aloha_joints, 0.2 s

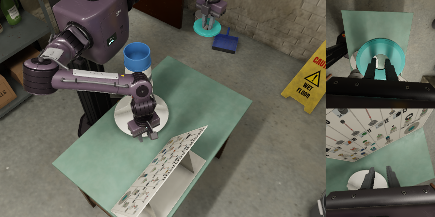R joints 137 51 -140 106 -72 23 -14, 469 -313 981, 0 0 -100, -50 -87 0, 28. L joints 157 13 -141 86 -74 65 -140, 495 157 1207, 0 0 -100, 98 -20 0, 20. Torso joints 698. Base. Camera 766 -749 1915, -26 52 -82, 88 48 2
[2.735, 0.223, -2.465, 1.495, -1.290, 1.128, -2.448, 0.18, 2.388, 0.895, -2.440, 1.853, -1.264, 0.401, -0.244, 0.25, 0.698, 0.000, 0.000, 0.000]

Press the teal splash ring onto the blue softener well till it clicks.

[2.790, 0.204, -2.356, 1.574, -1.278, 1.167, -2.475, 0.22, 2.386, 0.894, -2.440, 1.851, -1.263, 0.401, -0.244, 0.25, 0.698, 0.000, 0.000, 0.000]
